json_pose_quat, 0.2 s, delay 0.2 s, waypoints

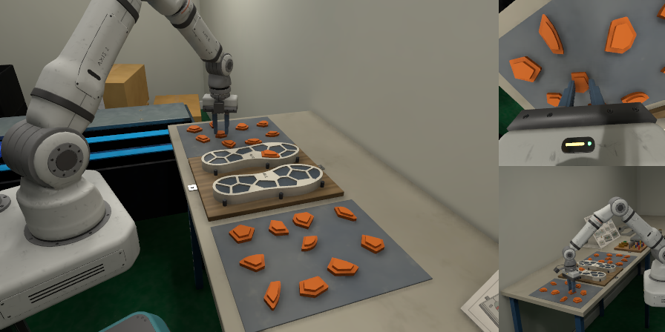R 582 208 11, 0 0 -100, 76 -65 0, 26. Base. Camera 27 -656 456, 54 68 -50, 79 -61 2
{"arm": {"position": [0.582, 0.208, 0.011], "rotation": [0.002, -0.910, -0.415, -0.002], "gripper": 0.026}, "base": [0.000, 0.000, 0.000]}

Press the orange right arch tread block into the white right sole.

{"arm": {"position": [0.575, 0.192, 0.041], "rotation": [0.002, -0.871, -0.492, -0.002], "gripper": 0.022}, "base": [-0.001, 0.000, 0.000]}
